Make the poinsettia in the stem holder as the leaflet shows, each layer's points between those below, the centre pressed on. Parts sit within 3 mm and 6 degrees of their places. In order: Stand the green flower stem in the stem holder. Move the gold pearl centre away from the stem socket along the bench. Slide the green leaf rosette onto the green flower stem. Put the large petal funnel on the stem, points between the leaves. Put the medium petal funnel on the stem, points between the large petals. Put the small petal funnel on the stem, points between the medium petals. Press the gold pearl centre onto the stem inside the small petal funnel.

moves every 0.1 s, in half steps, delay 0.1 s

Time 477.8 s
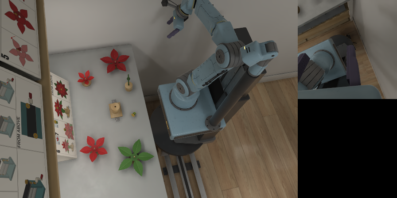C564 R545772486453588505502495600072e596720408

hold
R500506500
R500518500e500518500
R500534500e500536500
R500546500e500544500
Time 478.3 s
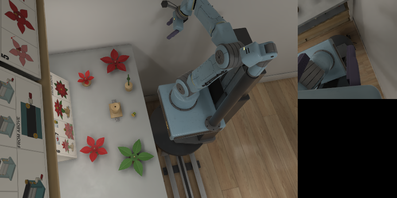C564 R545776486453588505502495600072e596724408

R500550500e500542500
R500546500e500542500
R500542500e500542500
R500540500e500542500
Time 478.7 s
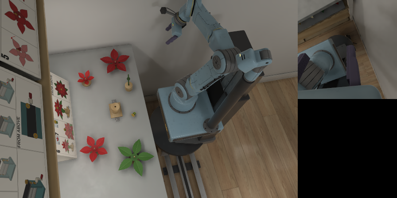C564 R545787486453588505502495600072e596733408

R500532500e500542500
Re502528499
hold
R500500500
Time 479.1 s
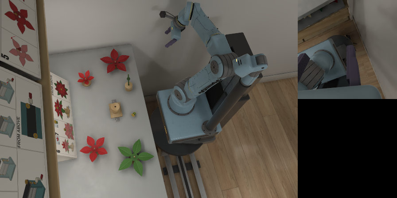C564 R545790486453588505502495600072e596739408

hold
hold
R479504481500494503500
R456508461497488505468
R437516448496482508500
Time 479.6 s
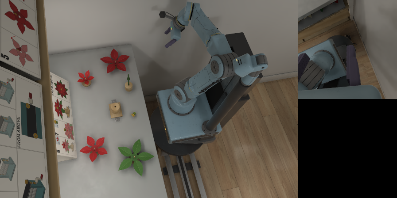C564 R542791484451587503499496600072e597739407

R427524441496480508500
R423528436495478509500
R423528436495478509500
R424530435496478511500
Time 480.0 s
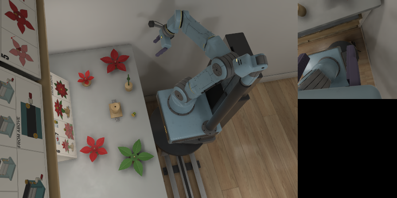C564 R526796471446584493484498599069e597739409

R425532429496476511500
R432534429495478509500
R434536428495478509500
R438536424494478512500
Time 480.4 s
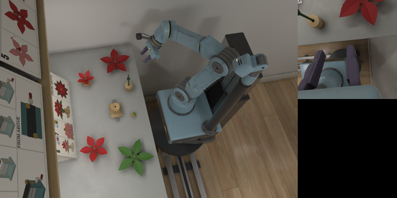C564 R510803456443580481468500595040e595737414

R446536423496478511500
R459530433496482508500
R471524449495486507500
R486514473498492504500
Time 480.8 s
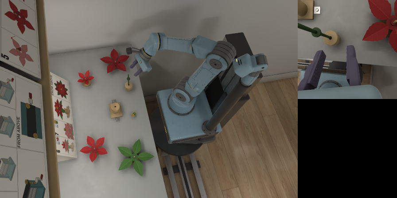C564 R499810441441575470454500589040e591736419

R495506491
hold
hold
R501508482
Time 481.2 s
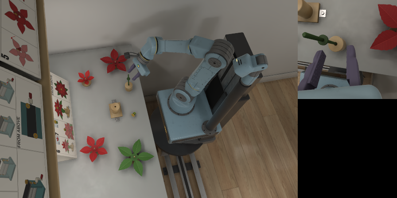C564 R498812439441574468452500588040e591736419

R501518463500500500478
R500522459
R496522467
R493522475
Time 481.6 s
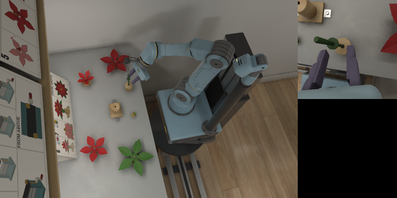C564 R498815432441574468452500588021e591736419

R488522482
R492514491
R497504497
hold
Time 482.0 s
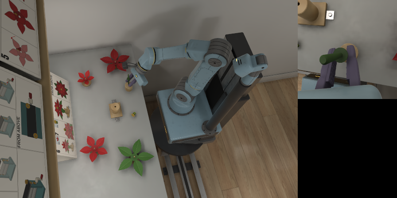C564 R496819428441574468452500588018e589736420

R500500500500498500482
hold
R500500500
hold
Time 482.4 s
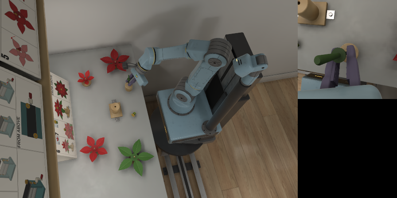C564 R496819428441574468452500588006e589736420

hold
hold
hold
hold
R500478500
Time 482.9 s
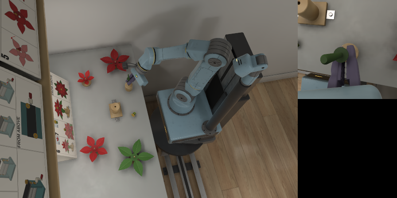C564 R496819428442574468452500588005e589736420

R500456500
R500442500
R497438497
R488448476498496501500
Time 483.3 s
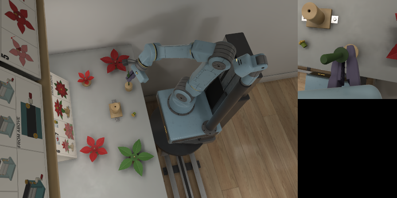C564 R496808428441574468452500588005e595737416

R478464454498492501500
R470482434498488501500
R468494425498486501500
R468500425498488501500
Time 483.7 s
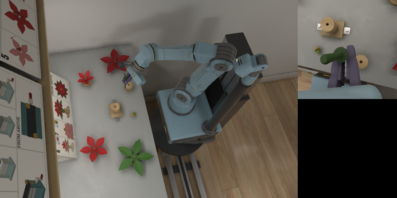C564 R490803415444574463445500583005e593737417

R472504430498488501500
R478506444500490503500
R483508463500494503500
R492504481
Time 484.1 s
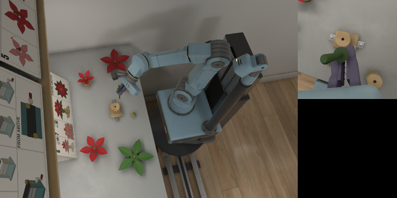C564 R485804403446573459439500579005e588736419

hold
hold
hold
R492504486
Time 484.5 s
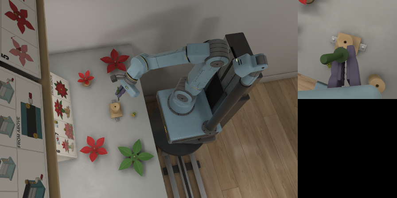C564 R485804402446573458439500579005e587736419

R484508474
R484508474
R489506480
R493506485
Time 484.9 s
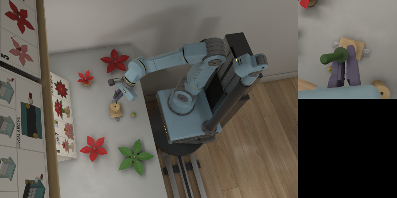C564 R482805397445573459439500579005e584735421

R494508489
R496510495
R499512498
R500514500
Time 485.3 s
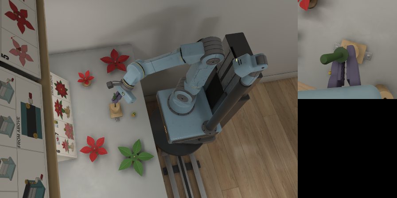C564 R481808395446573458439500579005e581735422

R500512500
R500506500
hold
hold
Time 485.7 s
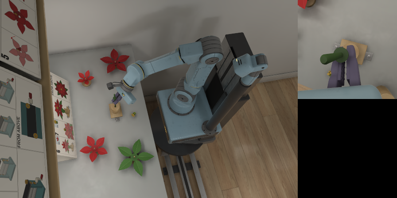C564 R481809395445573458439500579005e581735422

R500516500
R500532500
R500538500
R501534502
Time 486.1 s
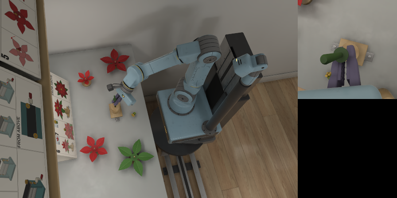C564 R481815395445573458439500579005e577735424

R501522502
R500508500500500500514
hold
hold
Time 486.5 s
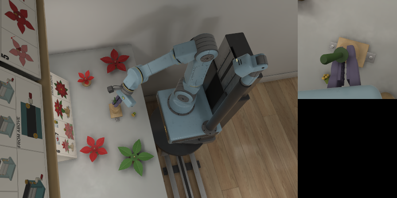C564 R481817395445573458439500579013e575735425

hold
hold
hold
hold
